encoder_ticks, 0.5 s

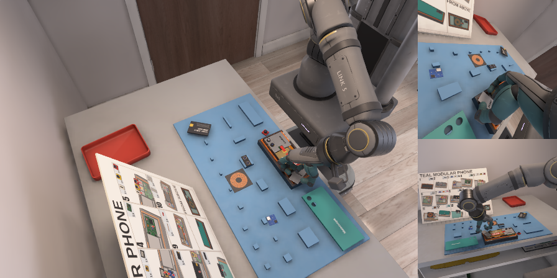R joints -15 33 52 93 -52 89 149, 374 289 856, 8 15 -99, 39 -91 -10, 15, tips 14 20 90, 14 59 91, 6 36 62. Torso joints 409. Base. Camera 684 509 1490, -23 -54 -81, -89 45 -4
1873,2425,2644,3102,1455,3065,3738,15,14,20,90,14,59,91,6,36,62,409,0,0,2048

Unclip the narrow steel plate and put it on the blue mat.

1868,2427,2637,3110,1444,3058,3749,15,14,20,90,14,59,92,6,36,62,409,0,0,2048
